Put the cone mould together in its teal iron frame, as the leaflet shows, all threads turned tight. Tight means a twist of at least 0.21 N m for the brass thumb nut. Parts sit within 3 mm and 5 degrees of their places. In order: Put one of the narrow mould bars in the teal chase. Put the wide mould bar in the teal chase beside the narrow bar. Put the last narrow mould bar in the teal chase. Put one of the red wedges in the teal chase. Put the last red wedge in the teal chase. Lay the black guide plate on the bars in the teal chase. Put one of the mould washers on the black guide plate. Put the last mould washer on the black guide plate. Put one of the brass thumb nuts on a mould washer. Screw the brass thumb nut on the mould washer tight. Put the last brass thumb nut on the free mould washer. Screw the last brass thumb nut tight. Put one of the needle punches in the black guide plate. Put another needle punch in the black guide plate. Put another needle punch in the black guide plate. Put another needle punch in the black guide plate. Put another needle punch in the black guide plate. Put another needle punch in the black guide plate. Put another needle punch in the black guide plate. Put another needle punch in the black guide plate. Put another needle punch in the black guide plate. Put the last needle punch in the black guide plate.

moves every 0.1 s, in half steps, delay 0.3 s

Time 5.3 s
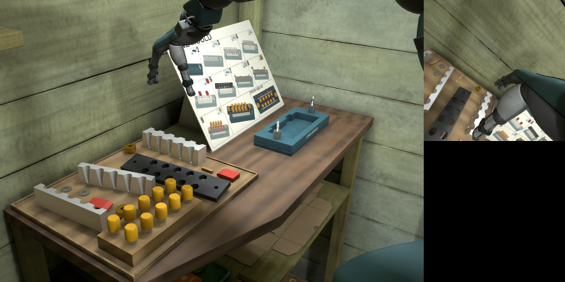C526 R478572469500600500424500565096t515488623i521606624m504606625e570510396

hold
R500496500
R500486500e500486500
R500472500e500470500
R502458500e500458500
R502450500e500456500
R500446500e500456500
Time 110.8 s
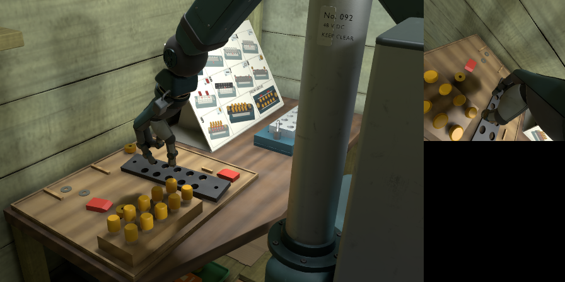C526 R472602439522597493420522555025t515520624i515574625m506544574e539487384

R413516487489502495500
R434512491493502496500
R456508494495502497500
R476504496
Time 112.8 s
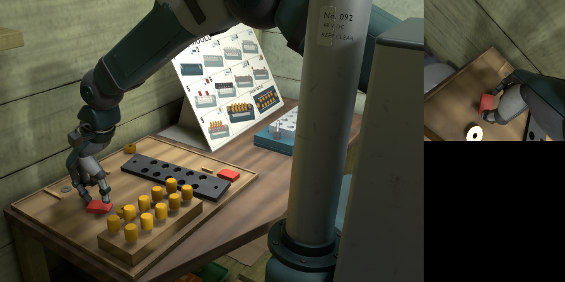C526 R442619429528594482421534551025t515519624i515575625m506544574e516513387

R505500468500496500500
R509496471500496500500
R507484481
R502468490
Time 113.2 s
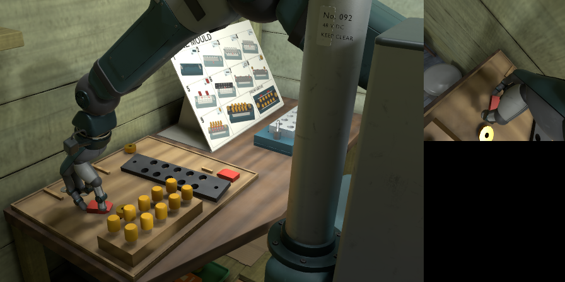C526 R442619423529594483419533548025t515519624i515575625m506544574e516511384

R503464497501504504500
R502466499504508511500
R502478500506514520500
R502490500508518527500
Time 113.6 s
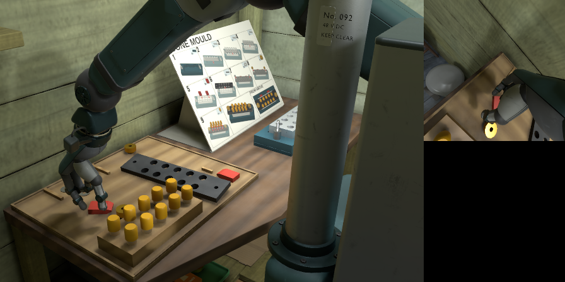C526 R443614420529594483418533547025t515519624i515575625m506544574e517506382

R504496501508518529500
R504498501507518530500
R504498501506516528500
R504498501504514526500
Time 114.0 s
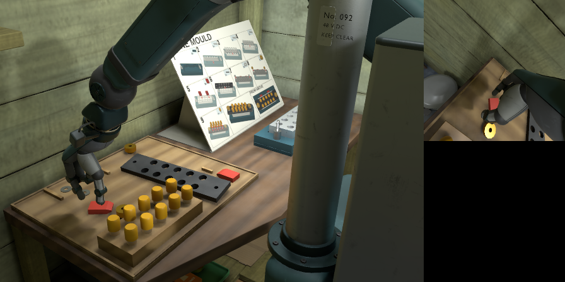C526 R443611420512598485420518557025t515519624i515575625m506544574e521500380

R502498500502508517500
hold
hold
R500502498500500500500
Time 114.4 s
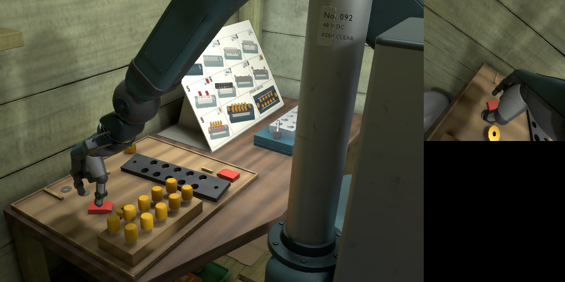C526 R443610420491599489425501566025t515519624i515575625m506544574e525495378

hold
hold
R506484510498506501500
R513470522497512505500
R524478539494520509500
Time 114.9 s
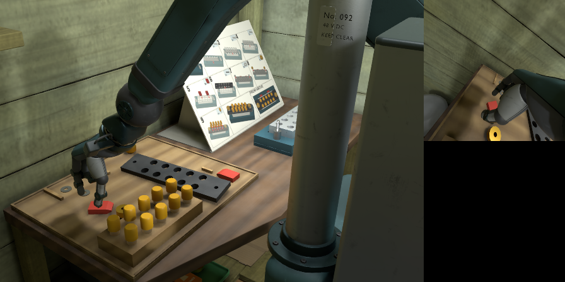C526 R443610420490599489425500566025t515519624i515575625m506544574e525495378

R533496551493528513500
R537508558490532514500
R537508560490534516500
R539508561492532517500
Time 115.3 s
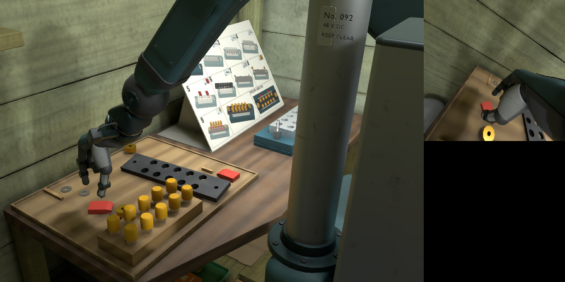C526 R445606424485598488431499573025t515519624i515575625m506544574e528493379

R539508561492532517500
R539508561492532517500
R541508561493532519500
R541510561493532519500
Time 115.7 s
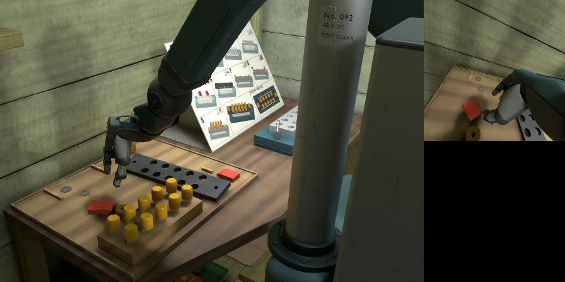C526 R452608436471595486450498587025t515519624i515575625m506544574e530494384

R539508561491530519500
R535506553494526515500
R529506544495522513500
R519504525
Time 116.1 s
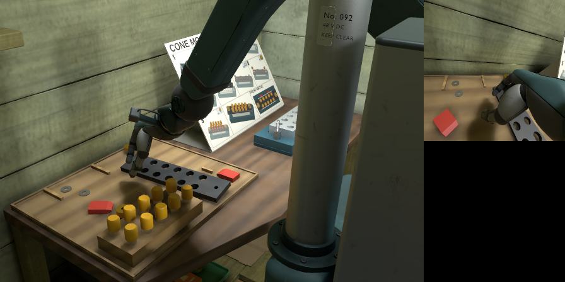C526 R459609449456589489472498596025t515519624i515575625m506544574e533496390

R508502510500504502500
hold
hold
hold
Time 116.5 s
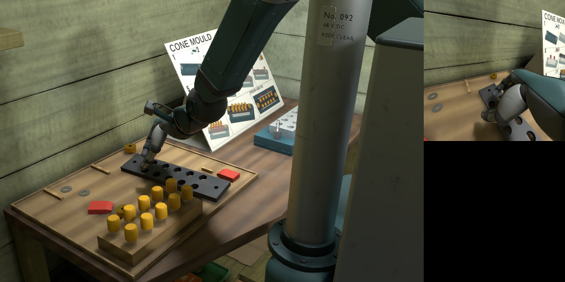C526 R464610458447584493487501599025t515519624i515575625m506544574e535498394

hold
B496500500
B485500500
B469500500
B455500501
